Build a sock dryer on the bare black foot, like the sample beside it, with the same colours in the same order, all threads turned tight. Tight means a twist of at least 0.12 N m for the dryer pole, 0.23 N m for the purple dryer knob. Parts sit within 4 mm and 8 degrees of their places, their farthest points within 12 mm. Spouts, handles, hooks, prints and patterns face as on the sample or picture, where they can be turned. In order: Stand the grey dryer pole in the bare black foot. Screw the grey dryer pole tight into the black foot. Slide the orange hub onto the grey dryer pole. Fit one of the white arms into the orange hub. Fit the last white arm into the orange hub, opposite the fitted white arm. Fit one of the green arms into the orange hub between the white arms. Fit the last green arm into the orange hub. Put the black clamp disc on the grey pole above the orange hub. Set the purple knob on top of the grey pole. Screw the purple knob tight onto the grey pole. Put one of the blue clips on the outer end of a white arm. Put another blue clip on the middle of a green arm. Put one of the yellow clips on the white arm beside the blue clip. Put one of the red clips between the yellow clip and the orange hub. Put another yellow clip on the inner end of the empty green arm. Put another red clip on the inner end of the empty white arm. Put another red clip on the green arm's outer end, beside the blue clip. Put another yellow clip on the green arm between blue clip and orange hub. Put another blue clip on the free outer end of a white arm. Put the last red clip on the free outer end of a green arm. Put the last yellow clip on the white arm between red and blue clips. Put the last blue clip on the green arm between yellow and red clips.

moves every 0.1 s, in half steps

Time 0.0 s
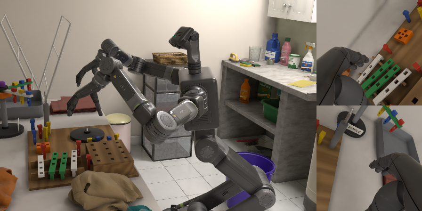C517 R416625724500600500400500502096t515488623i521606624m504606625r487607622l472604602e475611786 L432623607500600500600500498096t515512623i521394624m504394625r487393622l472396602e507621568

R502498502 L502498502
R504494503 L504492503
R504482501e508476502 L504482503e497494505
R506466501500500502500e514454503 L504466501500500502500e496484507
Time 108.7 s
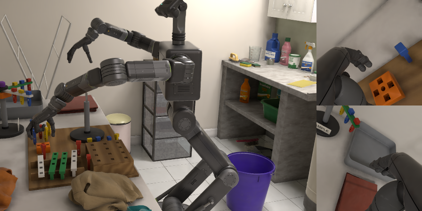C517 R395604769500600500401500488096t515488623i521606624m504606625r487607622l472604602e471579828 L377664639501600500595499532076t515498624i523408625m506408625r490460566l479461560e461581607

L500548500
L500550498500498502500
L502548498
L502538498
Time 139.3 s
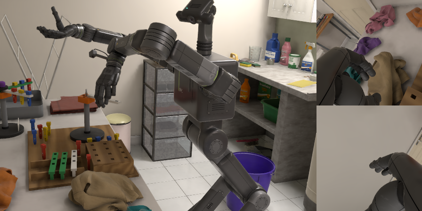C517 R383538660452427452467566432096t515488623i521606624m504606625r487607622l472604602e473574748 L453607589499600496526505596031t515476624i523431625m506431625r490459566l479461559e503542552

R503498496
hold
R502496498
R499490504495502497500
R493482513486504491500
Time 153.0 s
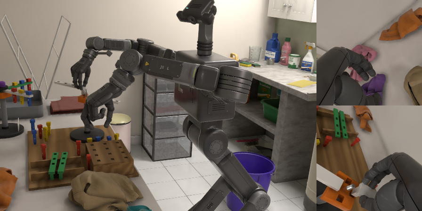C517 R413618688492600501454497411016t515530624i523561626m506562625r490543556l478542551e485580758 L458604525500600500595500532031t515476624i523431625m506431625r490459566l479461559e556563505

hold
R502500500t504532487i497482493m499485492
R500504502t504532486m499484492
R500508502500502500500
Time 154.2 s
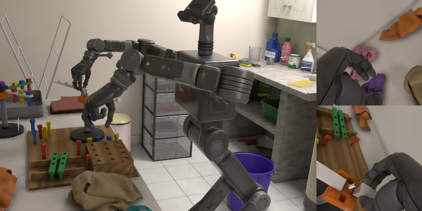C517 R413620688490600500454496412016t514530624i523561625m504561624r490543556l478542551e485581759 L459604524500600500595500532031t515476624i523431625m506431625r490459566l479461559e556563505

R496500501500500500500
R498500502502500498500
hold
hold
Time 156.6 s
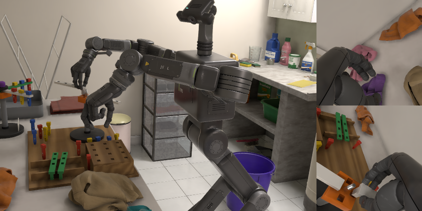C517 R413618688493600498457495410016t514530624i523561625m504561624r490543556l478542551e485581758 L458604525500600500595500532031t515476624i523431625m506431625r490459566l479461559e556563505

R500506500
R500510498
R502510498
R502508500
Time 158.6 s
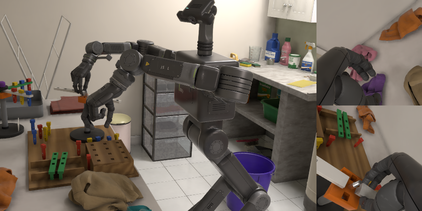C517 R413624688493600498457495410018t514529624i523561625m505562625r490543556l478542551e485582759 L458604524500600500595500532031t515476624i523431625m506431625r490459566l479461559e556563505

R498474498501502496500t500499500i500502500m499502500
R494476480499502496500t499499500i500502500
R491488465499502496500t500498500i500502500m500503500
R491500472t500497500i500506500m501505500r500500503l501498502
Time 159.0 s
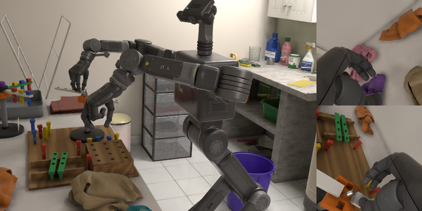C517 R412621685496600498456496410022t513527624i523564626m504564625r490543556l478542551e482581756 L458604525500600500595500532031t515476624i523431625m506431625r490459566l479461559e556563505

R497508487t501498500i501505500r500499504l500499503
R500516498m501503500r500498507l501498506
R504526503t502500501r500499504
R503536505r500501503l500500503
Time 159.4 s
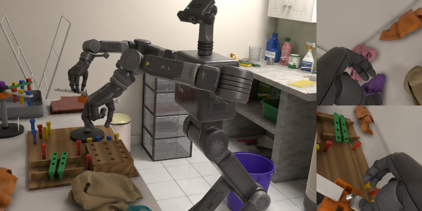C517 R411622683495600498455496411029t513525624i524569626m505569625r490541563l479539557e481581755 L459604525500600500595500532031t515476624i523431625m506431625r490459566l479461559e556563505

R503542505m501500500r500500502l500500502
R502536502t504499501r500500502
R502528502
Rt504498501r500499501l501500501
hold
Rt505497501r500499501
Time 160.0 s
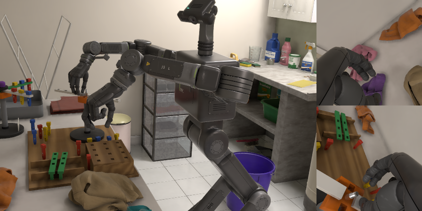C517 R411623683495600498455496411027t513526624i524569626m506569625r490540565l479539559e481581756 L459604524500600500595500532031t515476624i523431625m506431625r490459566l479461559e556563505

R502512502
R502488502e504492501
R501464496t505496502e502484498
R501442484498504500500t501498501
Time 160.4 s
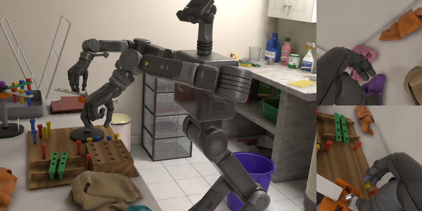C517 R411619683496600498455497411030t518523625i524569626m506569625r490540566l479539560e481580756 L458604525500600500595500532031t515476624i523431625m506431625r490459566l479461559e556563505

R504460460498510500500t498501500
R505496425498518500500t497502499
R505532397500526498500
R504548380500530498500
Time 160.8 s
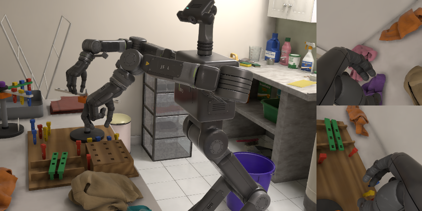C517 R412620667497600499443497418029t515525625i524569626m506569625r490540566l479539560e475577750 L458604525500600500595500532031t515476624i523431625m506431625r490459566l479461559e556563505

R505550373498532498500e437480430
R506548369498534500500e432480415
R506544371498534500500
R507542367498534500500
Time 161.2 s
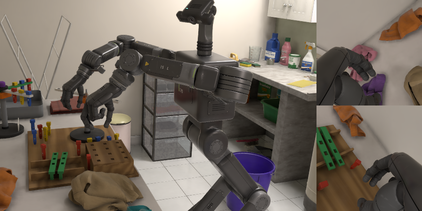C517 R412630640498600498426498433029t515525625i524569626m506569625r490540566l479539560e461574734 L458604524500600500595500532031t515476624i523431625m506431625r490459566l479461559e556563505

R506540369498534500500
R507538367498534500500e444504362
R506542371500534498500e458510357
R506548371500534498500e469520351
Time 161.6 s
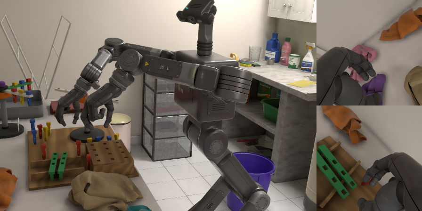C517 R413638616499600499414499449029t515525625i524569626m506569625r490540566l479539560e450575707 L458604524500600500595500532031t515476624i523431625m506431625r490459566l479461559e556563505

R507556375500534498500e483534352
R507558377498532500500e498538351
R506560381498532500500e512544349
R505562385500530500500
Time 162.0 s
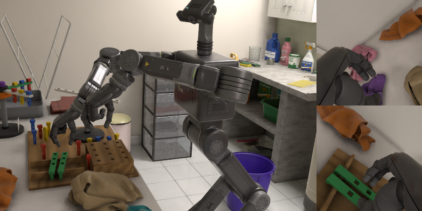C517 R414651587500600499404500472029t515525625i524569626m506569625r490540566l479539560e448582676 L458604524500600500595500532031t515476624i523431625m506431625r490459566l479461559e556563505

R505558407500526500500
R503550444500516500500
R500536478500508500500
R499518496
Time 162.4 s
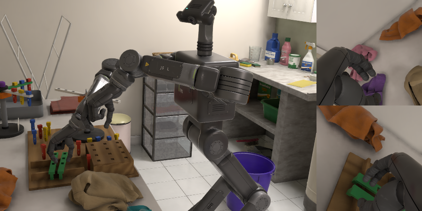C517 R414661576501600499402501482029t515525625i524569626m506569625r490540566l479539560e454591658 L458604524500600500595500532031t515476624i523431625m506431625r490459566l479461559e556563505

hold
hold
hold
hold
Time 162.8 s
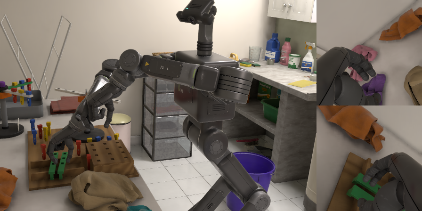C517 R414661576501600499402500482029t515525625i524569626m506569625r490540566l479539560e454592657 L458604524500600500595500532031t515476624i523431625m506431625r490459566l479461559e556563505

hold
R501498506
hold
R501496506
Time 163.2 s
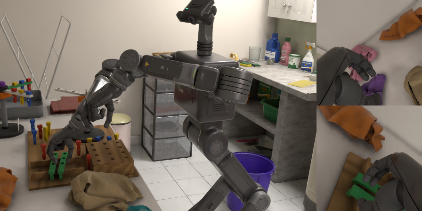C517 R414661577500600499402500482029t515525625i524569626m506569625r490540566l479539560e454592658 L458604524500600500595500532031t515476624i523431625m506431625r490459566l479461559e556563505

hold
hold
hold
R502518500500506502500t500496500i500504500m500504501
R502536498500510502500e512540482
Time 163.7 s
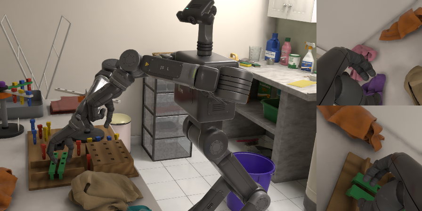C517 R414662577500600499401500484031t515524625i524570626m506570625r490540566l479539560e454593657 L458604524500600500595500532031t515476624i523431625m506431625r490459566l479461559e556563505

R502544498m500503500e513554484
R500538500e512550492
R493522503e508534491
R489510504e506524491
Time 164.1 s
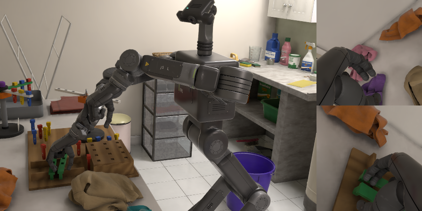C517 R414669576499600499401499486035t515521625i524571625m506571624r490540566l479539560e456601656 L458604524500600500595500532031t515476624i523431625m506431625r490459566l479461559e556563505

R491512506e505522495
R497516505502502498500m500504502e509522498
hold
Ri500504501m500506503
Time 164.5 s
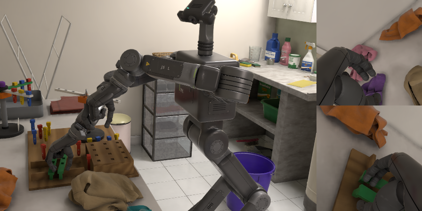C517 R413669575499600499401499487033t515521624i523570625m506569624r490540566l479539560e457604655 L459604524500600500595500532031t515476624i523431625m506431625r490459566l479461559e556563505

R498516508500500498500m500507503
Ri501505501
R498516508m500508503
R498516508t500506500i500497500m500499502
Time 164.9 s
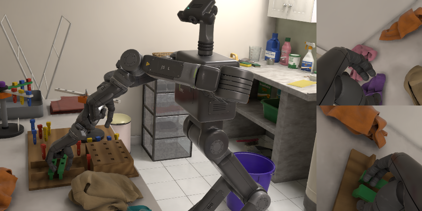C517 R413669575498600499401498487034t515521624i524570625m506569624r490540566l479539560e457604655 L459604524500600500595500532031t515476624i523431625m506431625r490459566l479461559e555563505

Rm500498502
Rt500506500i500496501
Rt500505500i500497501m500498502
Rt500505500i500497501m500497501
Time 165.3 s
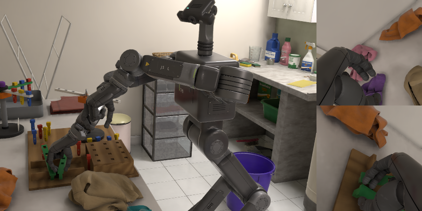C517 R413670575498600499401498487020t515528625i523563625m506563624r490540566l479539560e457605655 L458604524500600500595500532031t515476624i523431625m506431625r490459566l479461559e555563505

Rt500502500i500497501m500500501
Rt500507498i500499500m500499500r500500499l500500499
Rt500508497i500501499m500499499r500500498l500500498
R501494506t501511497i500500499m500497499
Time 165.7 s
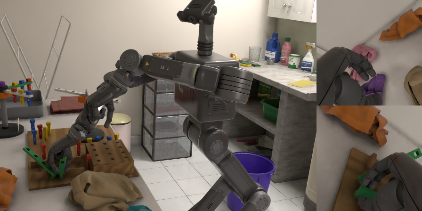C517 R413670576499600499401499487017t515529624i523560625m506562625r490540565l479539559e457605655 L458604524500600500595500532031t515476624i523431625m506431625r490459566l479461559e555563505

R499470506i500499500r500501498e497500505
R498438508t500508499i500497500m500496499l500500499
R499414514500502500500t500504500
R497400536500504500500t500502500i500498500r500500499l500500499
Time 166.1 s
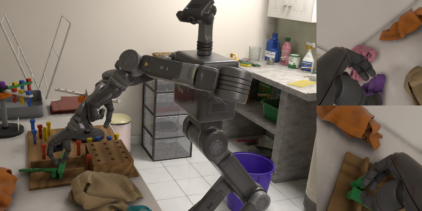C517 R412660577499600499401499487006t516538623i523559624m506559624r490541563l478539557e455602658 L458604524500600500595500532031t515476624i523431625m506431625r490459566l479461559e556563505

R491404565500508498500t499495502i500502501m500502502r500500501l501500501
R490436557t499500502i500498501m500498502r500499503l501500503
Ri500497501m500497501
R501496504t500505500i500495500m500495500
